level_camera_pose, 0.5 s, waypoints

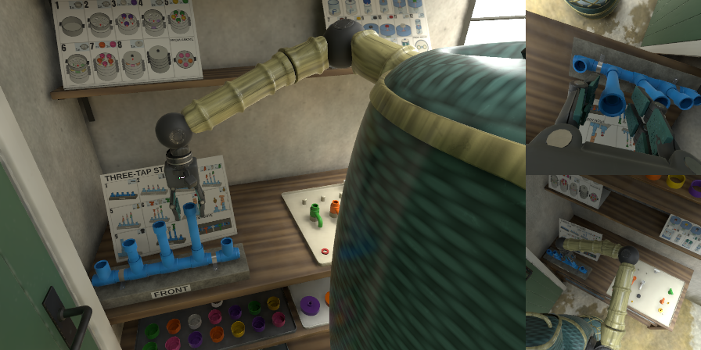R -222 469 665, -1 100 1, -97 0 -23, 52. Base. Camera 722, -2 48 88, 100 4 0
R445617416499600501403500477052 B500500500

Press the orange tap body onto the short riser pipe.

R453607421500600500403500477052
